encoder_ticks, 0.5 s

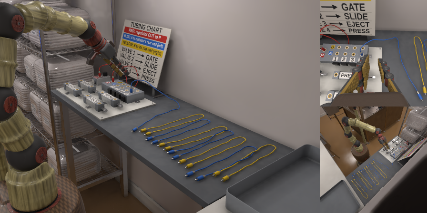R joints -34 -21 31 97 -27 39 42, 547 249 196, 64 8 -76, 13 -99 0, 24. Torso joints 38. Camera -170 -1027 635, 54 75 -39, 81 -59 0
1666,1805,2402,3155,1740,2489,2526,24,38

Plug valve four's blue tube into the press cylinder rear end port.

1850,1858,2344,3154,2048,2655,2053,24,38
